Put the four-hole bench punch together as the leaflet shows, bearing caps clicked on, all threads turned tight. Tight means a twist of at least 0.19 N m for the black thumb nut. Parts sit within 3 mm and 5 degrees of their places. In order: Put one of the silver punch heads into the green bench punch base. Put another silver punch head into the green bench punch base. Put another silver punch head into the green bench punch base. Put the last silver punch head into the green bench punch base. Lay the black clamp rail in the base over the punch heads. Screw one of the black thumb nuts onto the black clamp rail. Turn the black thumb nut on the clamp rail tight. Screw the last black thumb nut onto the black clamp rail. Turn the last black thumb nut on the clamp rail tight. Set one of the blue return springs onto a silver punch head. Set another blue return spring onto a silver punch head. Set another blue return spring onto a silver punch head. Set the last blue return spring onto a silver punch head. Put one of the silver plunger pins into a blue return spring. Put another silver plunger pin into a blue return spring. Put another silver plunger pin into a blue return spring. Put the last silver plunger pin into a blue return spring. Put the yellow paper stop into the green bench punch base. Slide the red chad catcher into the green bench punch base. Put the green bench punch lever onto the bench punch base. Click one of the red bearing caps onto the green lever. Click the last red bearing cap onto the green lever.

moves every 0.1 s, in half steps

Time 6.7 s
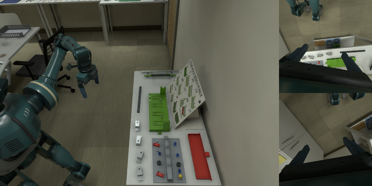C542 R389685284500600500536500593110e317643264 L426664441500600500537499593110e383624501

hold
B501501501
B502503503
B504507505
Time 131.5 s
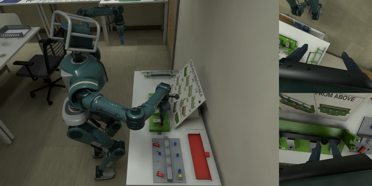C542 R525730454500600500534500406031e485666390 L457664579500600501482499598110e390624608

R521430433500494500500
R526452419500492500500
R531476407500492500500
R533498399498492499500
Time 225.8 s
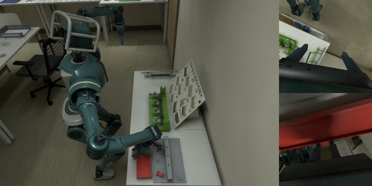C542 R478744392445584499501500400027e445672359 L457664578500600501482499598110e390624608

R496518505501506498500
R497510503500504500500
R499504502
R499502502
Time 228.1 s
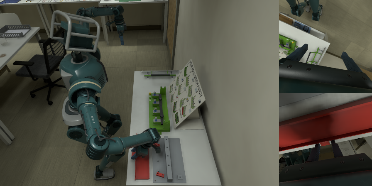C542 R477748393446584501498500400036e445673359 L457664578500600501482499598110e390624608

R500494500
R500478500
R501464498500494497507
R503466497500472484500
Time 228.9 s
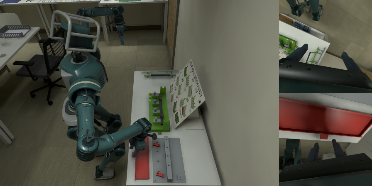C542 R478740392471595487541500409043e434670356 L457664579500600501482499598110e390624608

R504496501517432475500
R503498503517430480500
R502498501516428488500e453494496
R502498501514428493500
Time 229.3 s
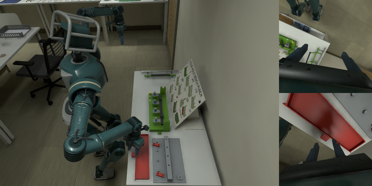C542 R478740392492599490582500442043e423668355 L457664579500600501482499598110e390624608

R502498501510426495500
R502500501504426498500
R500500500502426501500e493502499
R500500500502424501500
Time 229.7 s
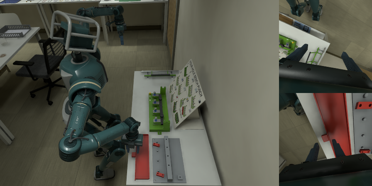C542 R479739393499600492600501495043e419667355 L457664579500600501482499598110e390624608

R503500500502424501500
R500500500502426501500
R502500501500426500500
R500500500497426497500e486502501
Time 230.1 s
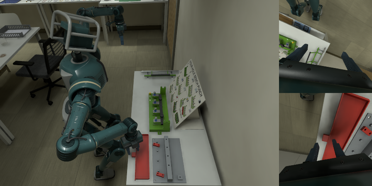C542 R479739393503600493587501549043e417666355 L457664579500600501482499598110e390624608

R500500500495424496500
R500502500492426493500
R500504500492428488500
R499504502493426483500e454492504
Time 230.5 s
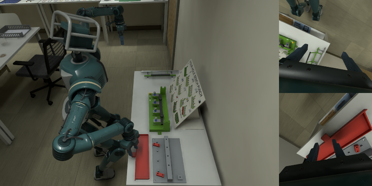C542 R479740393513599492547501588043e412665355 L457664579500600501482499598110e390624608

R499502502493432481500
R500500503496448480500
R497502503498462485500
R499502502499478489500
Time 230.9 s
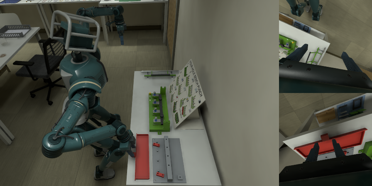C542 R479740393529596497508501600043e402662357 L457664579500600501482499598110e390624608

R500500500500490494500
hold
R500500500
hold
hold
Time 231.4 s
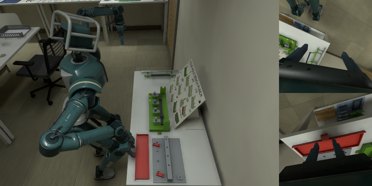C542 R479740393532595498503501600043e401662357 L457664579500600501482499598110e390624608

R501520498501498493500
R503536500502498486500
R500536500
R499530502
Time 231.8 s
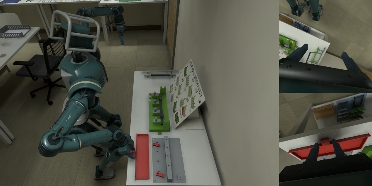C542 R479747393538593499502500600043e401662357 L457664578500600501482499598110e390624608

R499520502
R500510500
R500504500
hold
hold
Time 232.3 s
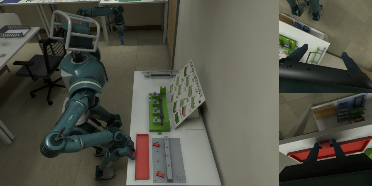C542 R479749393537593499502500600043e403662357 L457664579500600501482499598110e390624608

R500500500500500500476
hold
hold
hold
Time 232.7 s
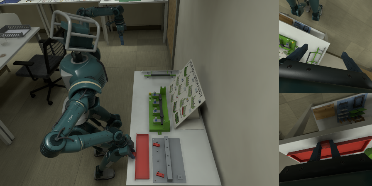C542 R479749393537593499502500600027e403662357 L457664579500600501482499598110e390624608

hold
hold
R500496500
R500480503500500506500e494500500
R501460508501500514500e503500500
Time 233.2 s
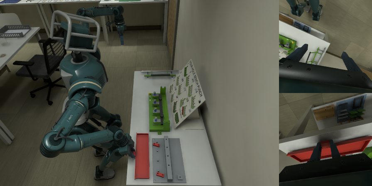C542 R479746393534594500503500600027e402662357 L457664578500600501482499598110e390624608

R505448531502500525500e541506493
R509446556501500533500e577520485
R512448574499500534500
R510456586500500530500
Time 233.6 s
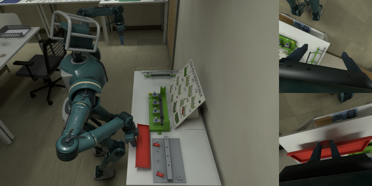C542 R480735406512599500503500600027e417666355 L457664578500600501482499598110e390624608

R508472597501500520500
R504488605
R503496609
R501498610500498500500
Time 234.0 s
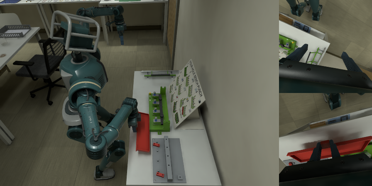C542 R481732429506600500503500600027e444671359 L457664578500600501482499598110e390624608

R501500610502498501500e629518563
R501502608e619512573
R497506606503500497500
R492512603501500496500
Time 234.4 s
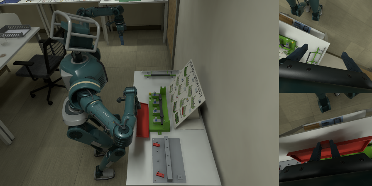C542 R481733453507600500502500600027e471675375 L457664579500600501482499598110e390624608

R489516597501500496500
R489518591501500496500
R492520581500500494500
R496522568501500496500
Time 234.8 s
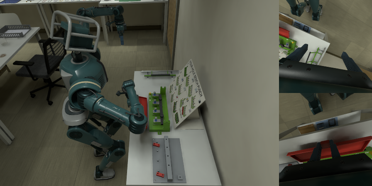C542 R479737472510600499502500600027e487681396 L457664579500600501482499598110e390624608

R500520545
R503516527
R502510515
R502506510
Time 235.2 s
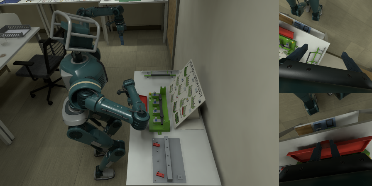C542 R479740477510599500502499600027e490684403 L457664578500600501482499598110e390624608

R502504504
R502502501
hold
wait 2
R504500498
